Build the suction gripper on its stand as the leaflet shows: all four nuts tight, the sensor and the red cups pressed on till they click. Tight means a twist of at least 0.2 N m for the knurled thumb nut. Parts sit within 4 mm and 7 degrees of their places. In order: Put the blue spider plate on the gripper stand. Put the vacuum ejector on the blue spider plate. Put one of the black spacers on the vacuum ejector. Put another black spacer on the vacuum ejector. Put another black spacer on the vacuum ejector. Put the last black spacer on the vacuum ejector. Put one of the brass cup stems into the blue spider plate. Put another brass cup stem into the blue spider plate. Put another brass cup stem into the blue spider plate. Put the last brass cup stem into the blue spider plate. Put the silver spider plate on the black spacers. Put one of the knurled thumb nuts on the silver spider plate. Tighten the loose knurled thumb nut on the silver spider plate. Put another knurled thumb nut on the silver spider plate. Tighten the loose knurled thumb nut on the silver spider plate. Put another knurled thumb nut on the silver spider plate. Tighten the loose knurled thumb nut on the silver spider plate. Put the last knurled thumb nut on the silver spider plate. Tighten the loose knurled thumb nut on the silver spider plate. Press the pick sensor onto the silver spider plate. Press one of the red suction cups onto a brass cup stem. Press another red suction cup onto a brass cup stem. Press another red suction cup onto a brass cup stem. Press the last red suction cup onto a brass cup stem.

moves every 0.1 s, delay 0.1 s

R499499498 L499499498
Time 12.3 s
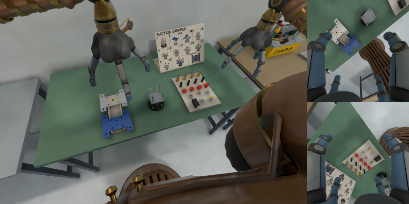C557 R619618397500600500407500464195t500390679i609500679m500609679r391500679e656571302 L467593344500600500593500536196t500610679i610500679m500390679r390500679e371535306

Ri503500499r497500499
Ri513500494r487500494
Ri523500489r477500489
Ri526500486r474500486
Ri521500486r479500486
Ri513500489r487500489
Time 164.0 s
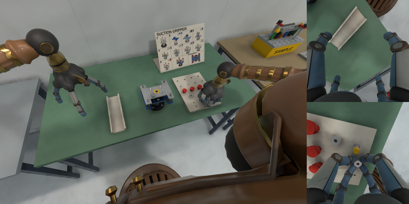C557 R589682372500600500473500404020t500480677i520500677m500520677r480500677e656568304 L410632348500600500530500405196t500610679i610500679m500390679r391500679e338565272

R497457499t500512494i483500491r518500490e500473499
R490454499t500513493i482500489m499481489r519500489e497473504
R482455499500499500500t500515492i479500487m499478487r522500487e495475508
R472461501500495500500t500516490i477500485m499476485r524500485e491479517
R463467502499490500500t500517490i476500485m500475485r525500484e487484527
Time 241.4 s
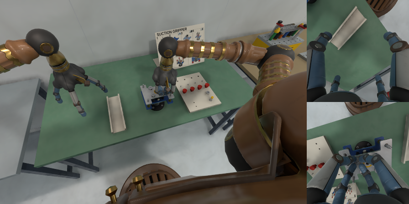C556 R514650370500600501432499573018t500481679i518500679m499519679r481500679e617582354 L411632348500600500530500405196t500610679i610500679m500390679r391500679e339565272

R501504499500548500500e498515498
R500504499500548500500m499499500e497516498
R500504499500548500500e497517498
R501504499500548500500i501501501e498518497
R501504499500548500500r500499499e497517497
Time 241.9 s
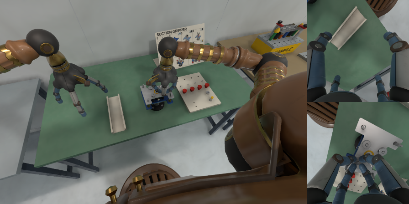C556 R514651370500600500515500599019t500481679i519500679m499519679r481500679e616589352 L411632348500600500530500405196t500610679i610500679m500390679r391500679e339565272

R500503499500547500500t500498500i502502500m500501499r499499499e498516497
R500499499500532500500t500494500i506502499m499506499r494499499e498505500
R500493499500513500500t500494500i506501499m499507499r493499499e500489504
Rt500495500e500484505
R500499498t500499500i501499500m501502501r498501501e501488503
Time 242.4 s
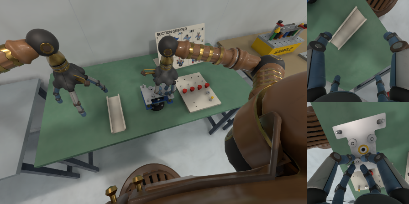C557 R514649370500600500565500576031t500474679i526501679m499525678r475499678e616592352 L411632348500600500530500405196t500610679i610500679m500390679r391500679e339565272

R501503498e501494501
R501505499i499499500r501501501
R500506499t500501500m500499500r501500500
R500506499
R500504499
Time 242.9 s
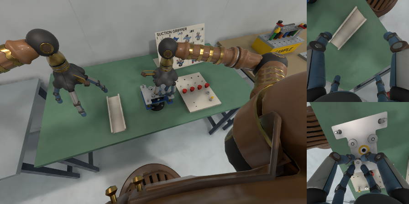C557 R514652370500600500565500576032t500474679i526500679m500526679r474500679e616589352 L411632348500600500530500405196t500610679i610500679m500390679r391500679e339565272

Rt500502500i498500500m500498500r502500500
R500500499t500506500i495500500m500495500r505500500
Rm500495500r505500500
Rt500506500i495500500m500494500r506500500
Rt500504498i496500498m500496498r504500498
